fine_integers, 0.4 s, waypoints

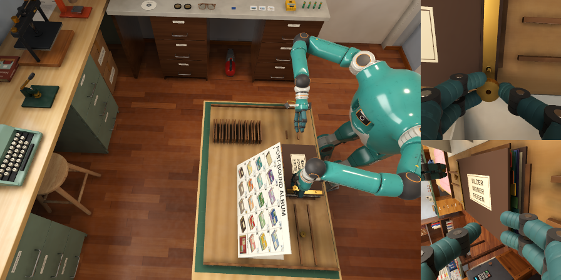R 476 3 913, 20 84 -51, -14 -49 -86, 20, tips 0 -19 145, 12 18 147, -12 18 146. L 607 282 906, 0 0 -100, 26 97 0, 12, tips 0 15 145, 12 -13 146, -12 -16 147. Base. Camera 1051 547 2002, -10 -47 -88, -98 21 0
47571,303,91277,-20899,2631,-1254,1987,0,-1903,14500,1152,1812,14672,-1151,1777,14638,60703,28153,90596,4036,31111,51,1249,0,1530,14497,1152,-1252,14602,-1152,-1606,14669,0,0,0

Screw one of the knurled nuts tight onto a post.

47575,314,91291,-20901,2632,-1255,1998,0,-1837,14497,1152,1823,14668,-1152,1789,14633,60399,28194,89631,4193,31107,-6,0,0,-578,13493,1151,320,13893,-1152,290,13897,-9,-14,1
